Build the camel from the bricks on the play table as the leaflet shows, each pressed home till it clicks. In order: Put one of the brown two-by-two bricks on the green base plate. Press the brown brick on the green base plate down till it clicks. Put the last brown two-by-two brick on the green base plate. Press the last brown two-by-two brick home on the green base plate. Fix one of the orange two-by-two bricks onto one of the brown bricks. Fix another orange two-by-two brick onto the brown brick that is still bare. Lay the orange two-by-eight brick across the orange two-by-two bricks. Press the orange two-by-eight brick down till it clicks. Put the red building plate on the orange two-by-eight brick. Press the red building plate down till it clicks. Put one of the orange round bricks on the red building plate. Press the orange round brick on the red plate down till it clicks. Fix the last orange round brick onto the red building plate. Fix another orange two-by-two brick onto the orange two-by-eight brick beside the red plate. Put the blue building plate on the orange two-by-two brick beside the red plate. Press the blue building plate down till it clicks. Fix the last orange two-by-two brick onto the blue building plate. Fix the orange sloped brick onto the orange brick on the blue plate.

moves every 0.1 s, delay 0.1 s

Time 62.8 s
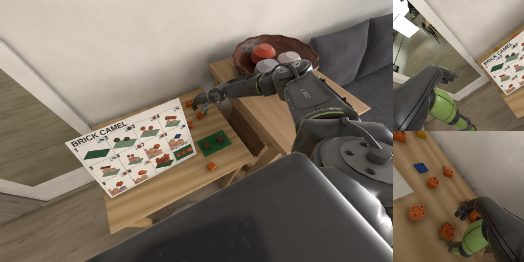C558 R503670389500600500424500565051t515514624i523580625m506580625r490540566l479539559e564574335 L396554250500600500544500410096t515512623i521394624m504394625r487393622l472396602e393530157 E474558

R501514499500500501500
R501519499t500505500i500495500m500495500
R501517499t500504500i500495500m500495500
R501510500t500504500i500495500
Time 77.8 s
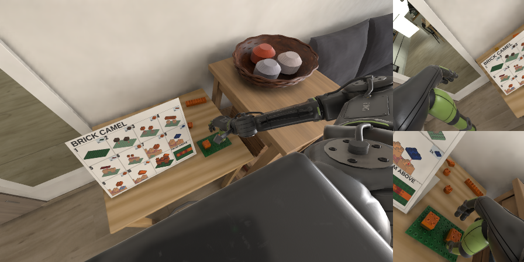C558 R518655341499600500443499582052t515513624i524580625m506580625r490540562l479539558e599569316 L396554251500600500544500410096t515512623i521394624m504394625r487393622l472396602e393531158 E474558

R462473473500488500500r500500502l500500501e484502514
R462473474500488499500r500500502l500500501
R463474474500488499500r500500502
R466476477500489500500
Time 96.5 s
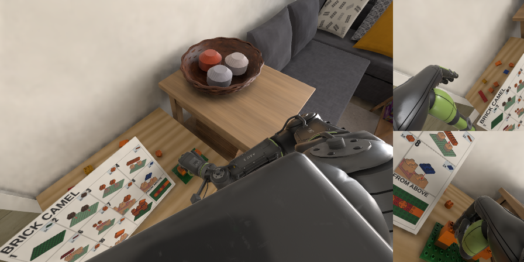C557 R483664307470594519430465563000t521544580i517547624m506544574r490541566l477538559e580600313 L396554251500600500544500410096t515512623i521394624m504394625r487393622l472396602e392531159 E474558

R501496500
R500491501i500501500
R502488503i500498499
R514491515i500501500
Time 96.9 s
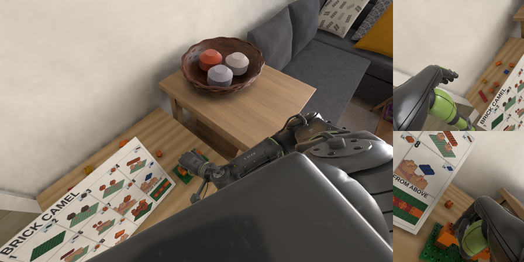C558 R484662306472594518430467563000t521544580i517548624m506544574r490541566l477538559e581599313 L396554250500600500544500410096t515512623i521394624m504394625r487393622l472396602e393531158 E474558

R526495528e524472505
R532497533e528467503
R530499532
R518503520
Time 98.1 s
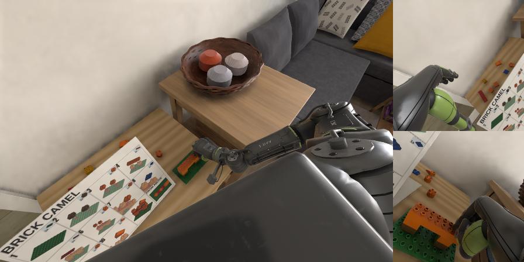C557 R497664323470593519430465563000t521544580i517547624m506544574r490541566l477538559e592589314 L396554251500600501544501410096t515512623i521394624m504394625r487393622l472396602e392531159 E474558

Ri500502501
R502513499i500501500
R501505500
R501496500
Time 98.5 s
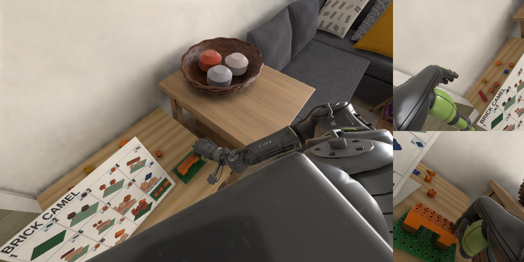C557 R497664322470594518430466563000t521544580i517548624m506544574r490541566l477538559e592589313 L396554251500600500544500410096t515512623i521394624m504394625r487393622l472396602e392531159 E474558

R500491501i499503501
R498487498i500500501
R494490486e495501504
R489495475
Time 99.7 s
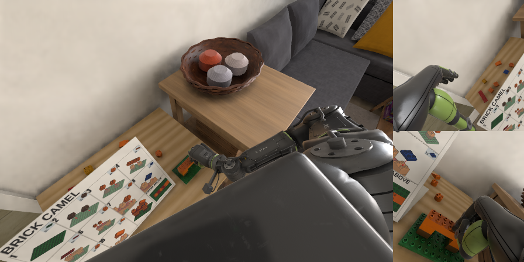C557 R493663315470594519430465563000t521544580i518545624m506544574r490541566l477538559e589593313 L396554251500600500544500410096t515512623i521394624m504394625r487393622l472396602e392531159 E474558

hold
Ri499504501
Ri499505502 Li499500500m500507500r500502500
Ri499506502 Li497500500m500533494r500520501l501508504
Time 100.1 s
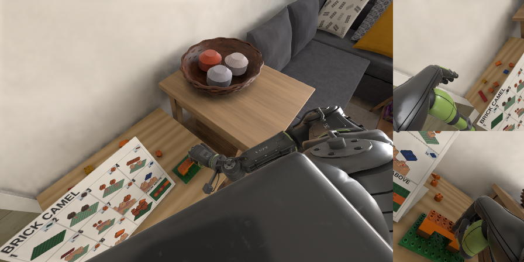C557 R493663315470593519430465562000t521544580i518544623m506544574r490541566l477538559e589593313 L396554251500600500544500410096t515512623i521394624m504394625r487393622l472396602e392531159 E474558

Ri499507502 Li495500500m501555473r501551487l503537506
Li495500500m502550457r502562457l507561486
Ri499507502 Lm502526461r502541448l506552460
Lm501508479l504525456
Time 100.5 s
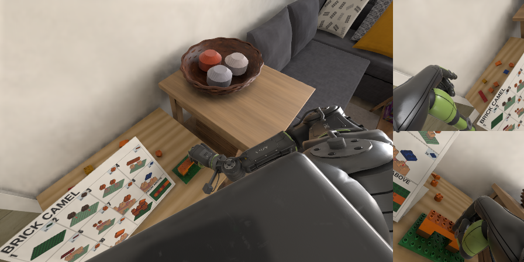C557 R493663315470593519430465562000t521544580i518545623m506544574r490541566l477538559e589593313 L396554251500600500544501410075t515512623i516395624m505449599r488447606l475436607e392531159 E474558

Ri498511504 Lm500502493l501504474
Ri499507503 Lm500501495
Ri498510503 Lm500500496r500500498
Ri499507502 Lr500500498l500500498
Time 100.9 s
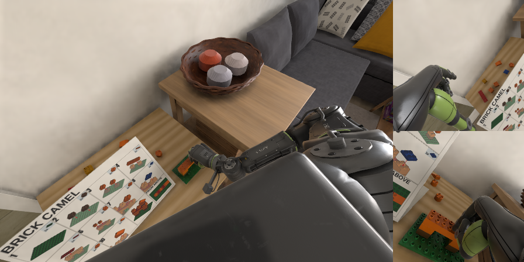C557 R493663315470594519430465563000t521544580i518546624m506544574r490541566l477538559e589593313 L396554251500600500544501410072t515512623i515395624m506457576r490460569l479462563e392531159 E474558

Lr500500498
Ri498511503 L499500503t500498501i500504501r500500498l500499497
R501510500i499507502 L494509502500505500500t500488502i500517499
R501501500i498511503 L487523501501511500500t500488501i500517497
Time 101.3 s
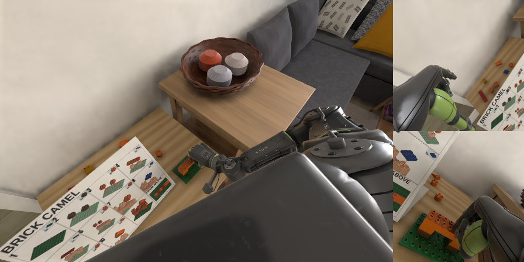C557 R493663315470594519430465563000t521544580i517547623m506544574r490541566l477538559e589592313 L396554251500600500543500410069t515511623i515398624m506457574r490460566l479461560e392532158 E474558

R500492501i499503502 L482532500503515500500t500487501i500514491
R499483502i500499500 L480535499503517500500i501513484
R502474504499497499500i501494499e507481508 L481537498503518500500
R506467509499494497500i501496499e512470510 L483539499502518500500t500500497i501503493
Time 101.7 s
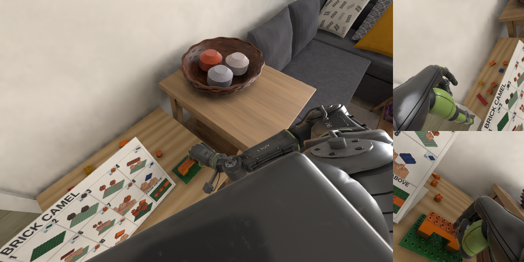C558 R494660314472594518430467563000t521544580i516552626m506544574r490541566l477538559e591591313 L389566250501600503525503403043t515496626i515419615m506457574r490460566l479461560e397537152 E474558

R509464515498490496500i501497499e517460508 L484541501502517501500t500496493i500501499
R512463521497486494500i500498500 L484543502503517501500t500490485
R513465522497485494500 L487543503503517501500t500489484i500501500
R512468520497486495500 L490541503502515501500t500491494i500503499
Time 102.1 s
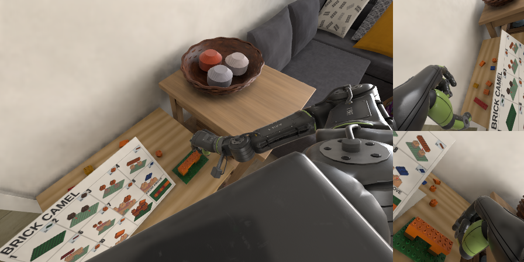C558 R498643321477597510418475551000t521544580i517548625m506544574r490541566l477538559e599569316 L381587251503600508495508400033t516488615i516424608m506457574r490460566l479461559e396542152 E474558

R512471519498487495500 L492539504502513501500t499505504i500500499
R511473517499489495500 L493535505501512501500t501499497i500499500
R509476515499490495500 L494531505501511501500t500494497i501506499m500500498r500499499l500500499
R509477515499490495500 L494531505501510501500t501483494i502513496m500500497r500500497l500500497
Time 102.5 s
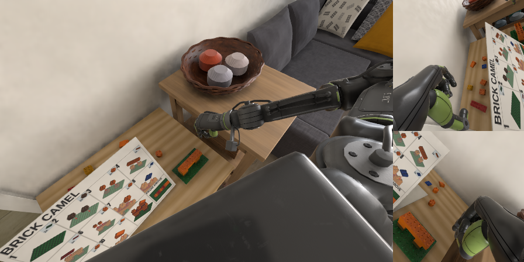C558 R503630329482598504408482535000t521544580i517546624m506544574r490541566l477538559e603556315 L377604253504599510475510404029t516485611i516424607m506457574r490460566l479461559e390546158 E474558

R509476516499490495500 L494531507501510501500t500500497i500498500m500500501r500500501l500501500
R509476515499489495500 L494530508500510500500m500500502l501500501
R509475515499489495500 L493531509500511500500r500500502
R510471517499487494500 L492536512500513501500
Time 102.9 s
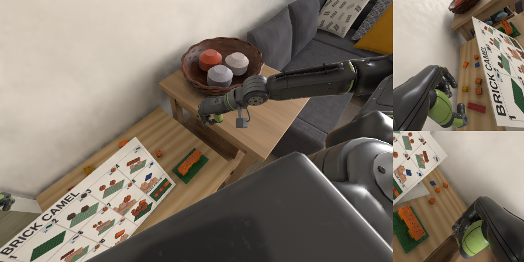C558 R507620336489599501403489521000t521544580i517546624m506544574r490541566l477538559e604549314 L374618256505599510460511409025t516481606i517425607m506457574r490460566l479461559e382549166 E474558

R512466520500485493500 L491543515499515501500
R512466520500485494500 L491546517499516502500
R510469517500486495500 L491546518498517502500
R507481510500491496500 L491546519498517502500
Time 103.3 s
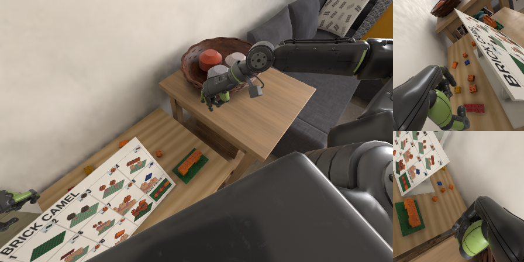C558 R512606344498600500400498500000t521544580i517546624m506544574r490541566l477538559e603545315 L370637263506600507440509421028t516482606i516424607m506457574r490460566l479461559e372555186 E474558

R503493503 L492545520498516503500e488521554
L494545520498516504500e493523556
L494544521498516504500e500530553
L495543518497514504500e506535547
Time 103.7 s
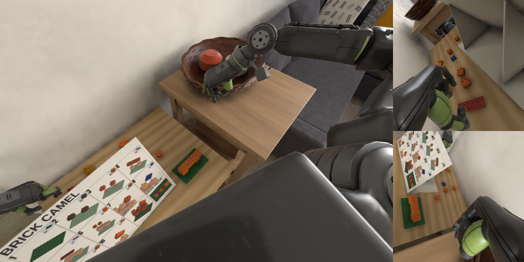C558 R513602345500600500400500494000t521544580i517546624m506544574r490541566l477538559e603545315 L366658272503600503422504438028t516482606i516424607m506457574r490460566l479461559e369567210 E474558

L496540515498511503500e512536538
L498532510499507502500e513531527
L500525504499504502500
L499513501
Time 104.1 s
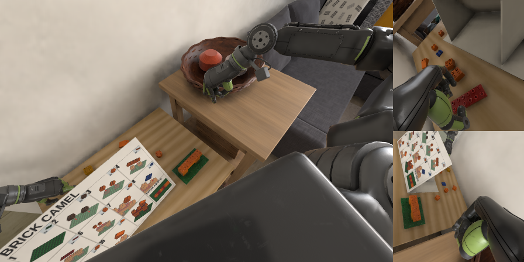C558 R513603345500600500400500495000t521544580i517546624m506544574r490541566l477538559e603545315 L364674278500600499413500450028t516482606i516424607m506457574r490460566l479461559e374580223 E474558

L500503500
hold
hold
hold
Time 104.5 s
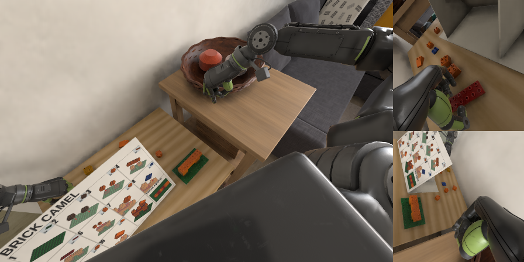C558 R513603345500600500400500495000t521544580i517546624m506544574r490541566l477538559e603545315 L364677278499600499413499451028t516482606i516424607m506457574r490460566l479461559e374581224 E474558

hold
hold
R501499498 L500498499
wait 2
R500499499
hold
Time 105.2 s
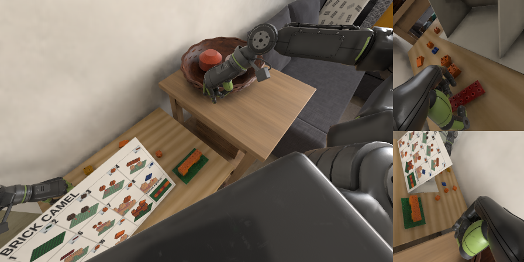C558 R513602345500600500400500495000t521544580i517546624m506544574r490541566l477538559e603545315 L364676278499600499413499451028t516482606i516424607m506457574r490460566l479461559e374581224 E474558

L501501500
L502507501501499500500
L502510501
L501509500500499500500e506513504
L501507499
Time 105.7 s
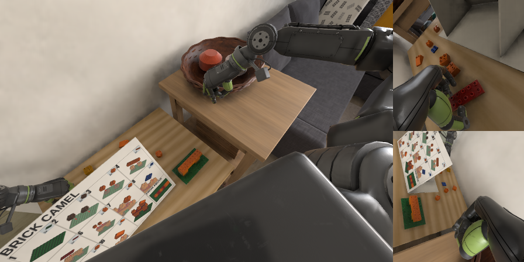C558 R513602345500600500400500495000t521544580i517546624m506544574r490541566l477538559e603545315 L364679279499600500414500450028t516482606i516424607m506457574r490460566l479461559e375583225 E474558

L501507499
L500505500
hold
L501500499
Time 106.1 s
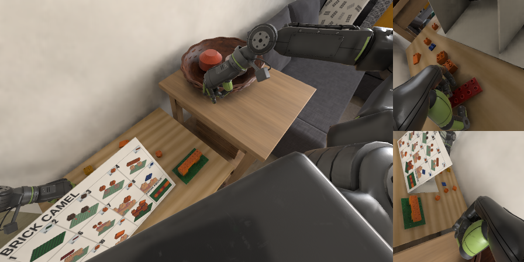C558 R513603345500600500400500495000t521544580i517546624m506544574r490541566l477538559e603545315 L364683279499600500414499449027t516482606i516424607m506457574r490460566l479461559e377587226 E474558

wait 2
Lt500495500i500504501
hold
Lt501496500i501505501
Lt501498500i501505500
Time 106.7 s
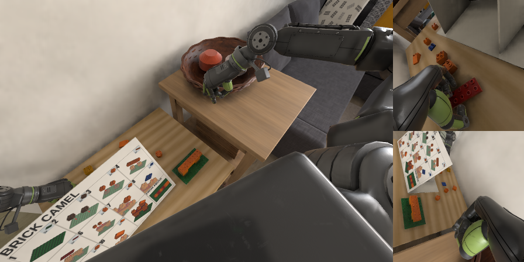C558 R513603345500600500400500495000t521544580i517546624m506544574r490541566l477538559e602545315 L364683279500600500414500449022t516478606i517427607m506457574r490460566l479461559e377587226 E474558

Li501505500
Lt500499500i500505500
Lt499504500i500505500
Li500502500
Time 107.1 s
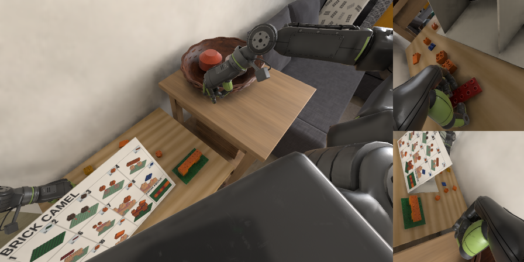C558 R513603345500600500400500495000t521544580i517546624m506544574r490541566l477538559e603545315 L364683279499600500414499449018t517477606i517433607m506457574r490460566l479461559e377587226 E474558

Lt500497499m500500499r500500499
Lt501493499i501503499m500500497r500500497l500500498
hold
Lt501495499i501504498m500500497r500500497l501500497
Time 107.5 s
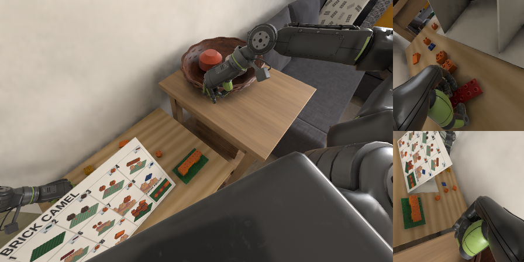C558 R513603345500600500400500495000t521544580i517546624m506544574r490541566l477538559e603545315 L364683279499600500414499449016t517476606i518434607m506457572r490460564l479461558e377587226 E474558

Li500505498m500500497r500500497
Lt500496499m500500497r500500497l501500498
Lm500500497r500500497l500500498
hold
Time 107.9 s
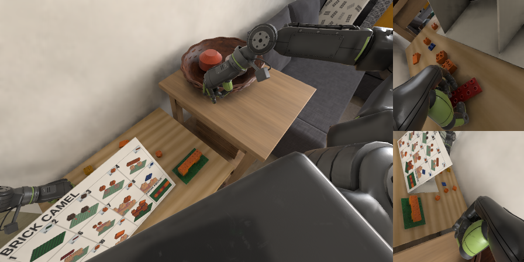C558 R513603345500600500400500495000t521544580i517546624m506544574r490541566l477538559e603545315 L364683279499600500414499449016t517475607i517433608m506456569r490460561l479460555e377587226 E474558

Li501505498m500500497r500499497l500500498
hold
Lm500500497r500499498l500499498
hold
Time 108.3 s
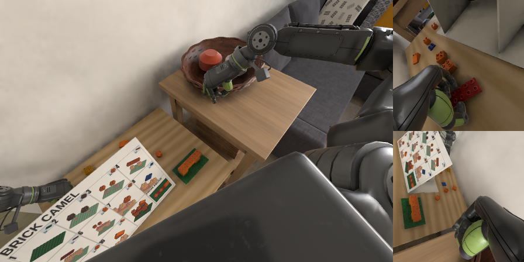C558 R513603345500600500400500495000t521544580i517546624m506544574r490541566l477538559e603545315 L364683279499600500414499449016t517475607i517433608m506456565r490459558l479460552e377587226 E474558

hold
Lm500499499r500499499l500499499
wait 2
L501498500m500499499r499499499
L501496500
L500493500
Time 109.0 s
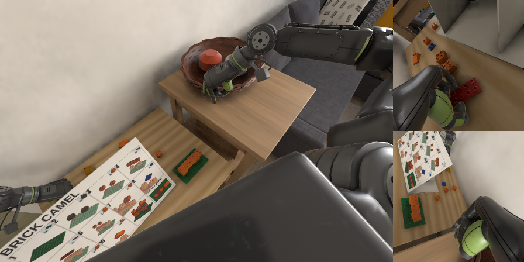C558 R513603345500600500400500495000t521544580i517546624m506544574r490541566l477538559e603545315 L364682279499600500414499449016t517475607i517433608m506455563r490458556l478459551e377586226 E474558

L500491499
L500490499
L500489499
L501488500
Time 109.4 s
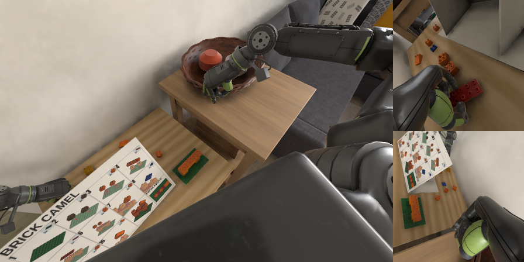C558 R513603345500600500400500495000t521544580i517546624m506544574r490541566l477538559e603545315 L364679279499600500414499449016t517475607i517433608m506455562r490458556l478459551e375583223 E474558

L500487499
L501488499
hold
hold
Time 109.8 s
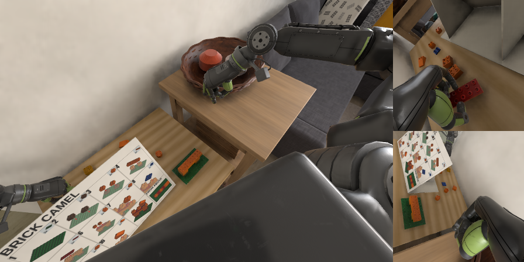C558 R513603345500600500400500495000t521544580i517546624m506544574r490541566l477538559e603545315 L364674279499600500414499449016t517475607i517433607m506455562r490458556l478459551e373581221 E474558

hold
L500490500
L501479501
L506469504500497500500
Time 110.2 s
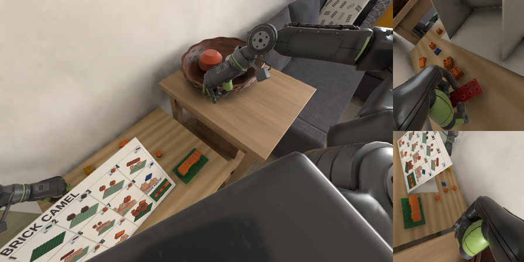C558 R513603345500600500400500495000t521544580i517546624m506544574r490541566l477538559e603545315 L364672279499600500414499449016t517475607i517433607m506455562r490458556l478459551e372578219 E474558

L513463508499493500500
L519459512498490500500e492472485
L524457516497488500500
L526456518497487499500
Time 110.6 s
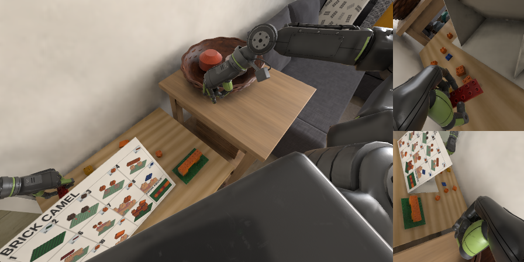C558 R513603345500600500400500495000t521544580i517546624m506544574r490541566l477538559e603545315 L369658282499600498419498442016t517475607i517433608m506455562r490458556l478459551e370569214 E474558

L527456518497486499500
L528457517497486499500
L529459516497486499500t499497498i501506498r500499500
L531460515497485499500e498481501
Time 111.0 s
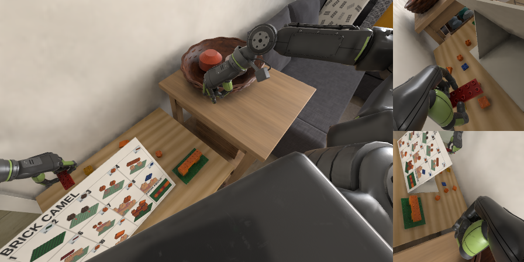C558 R513603345500600500400500495000t521544580i517546624m506544574r490541566l477538559e603545315 L383637291501600493434495425016t517475607i517433608m506455562r490458556l478459551e368559209 E474558

L534461514497484498500e499484504
L537462513498484498500e499486505
L538464512498484499500
L540467510498483499500
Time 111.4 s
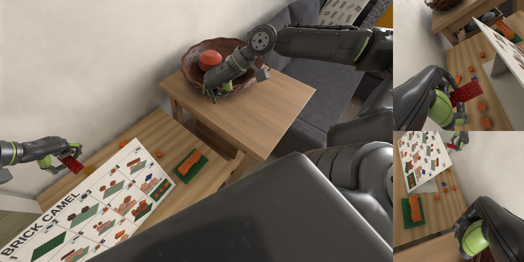C558 R513603345500600500400500495000t521544580i517546624m506544574r490541566l477538559e603545315 L398620297505599490453493412016t517475607i518433608m506455562r490457556l478459551e367552212 E474558

L543469509499482499500
L546474508499482499500
L548480507499482499500
L549486506499481499500
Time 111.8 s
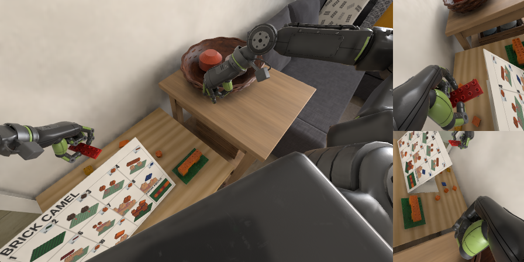C558 R513603345500600500400500495000t521544580i517546624m506544574r490541566l477538559e602545315 L417608301508599489478491403016t517475607i518433608m506455562r490457556l478459551e368547221 E474558

L550493504499481499500e509492545
L551500502500481499500
L550507501500482500500
L550514500500482500500
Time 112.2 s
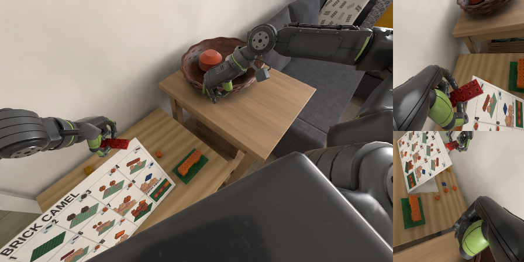C558 R513603345500600500400500495000t521544580i517546624m506544574r490541566l477538559e602545315 L439607303511599491506491401016t517475607i518433608m506455562r490457556l478459551e373547243 E474558

L549519500500482500500e536514563
L547525500500482500500e542520558
L543529502501482500500e545528551
L539534503501483499500e547534541
